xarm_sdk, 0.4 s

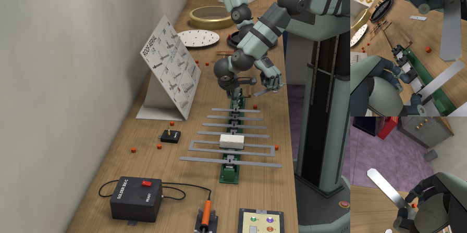R 350 97 932, 0 -1 -100, -8 100 -1, 6, tips 15 26 91, 15 50 92, 6 38 53, -8 36 47. L 443 33 881, -9 12 -99, 68 74 2, 14, tips 14 -20 91, 14 -58 92, 5 -36 62, -8 -34 55. Base. Camera 1346 1050 1638, -46 -73 -51, -83 56 -5
right.set_servo_cartesian([349.9, 96.9, 931.8, -179.6, -0.3, -175.6])
right.set_gripper_position(58)
right.move_thumb(14.5, 26.0, 90.8)
right.move_index(15.2, 50.2, 91.8)
right.move_middle(5.6, 38.1, 52.9)
right.move_ring(-8.3, 36.4, 47.2)
left.set_servo_cartesian([443.5, 32.5, 881.5, 178.7, -8.6, 137.5])
left.set_gripper_position(148)
left.move_thumb(14.0, -20.5, 90.7)
left.move_index(14.2, -57.8, 91.6)
left.move_middle(5.3, -36.4, 62.3)
left.move_ring(-8.5, -34.1, 55.3)
base.move(0.0, 0.0, 0.0)

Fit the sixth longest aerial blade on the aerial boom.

right.set_servo_cartesian([378.0, 49.1, 911.2, -179.3, -1.0, -197.1])
right.set_gripper_position(0)
right.move_thumb(15.3, 31.7, 88.5)
right.move_index(16.1, 45.1, 89.4)
right.move_middle(5.6, 38.1, 52.8)
right.move_ring(-8.3, 36.5, 47.2)
left.set_servo_cartesian([470.5, 58.8, 942.6, 178.9, -4.5, 153.2])
left.set_gripper_position(152)
left.move_thumb(14.0, -20.6, 90.7)
left.move_index(14.1, -58.0, 91.6)
left.move_middle(5.3, -36.5, 61.8)
left.move_ring(-8.4, -34.1, 55.4)
base.move(0.0, 0.1, 0.0)
